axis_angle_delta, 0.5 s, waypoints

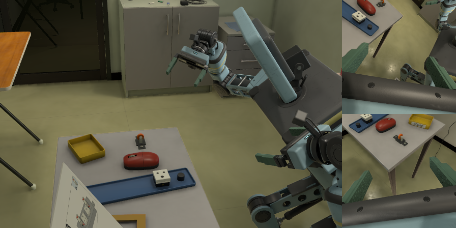R 479 -305 164, 57 64 -52, 81 -54 21, 110. L 353 291 241, 29 -83 -48, -85 -45 27, 110. Camera 732 998 734, -14 -86 -48, -99 15 3

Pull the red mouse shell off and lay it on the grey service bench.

right position: 1.2 2.3 -0.4; rotation: -0.03 0.41 -0.91 4.7; gripper: 10.6
